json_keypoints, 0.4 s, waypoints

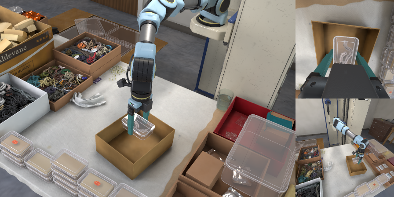R 877 -87 130, 0 -1 -100, 99 -15 0, 68. Camera 1541 292 896, -68 -36 -64, -52 85 8
{"arm": {"points": [876.9, -86.1, 250.4, 833.2, -80.5, 130.4, 920.1, -94.1, 130.4]}}

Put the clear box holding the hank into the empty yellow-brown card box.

{"arm": {"points": [874.3, -93.3, 198.0, 832.3, -87.9, 78.0, 915.8, -101.0, 78.0]}}
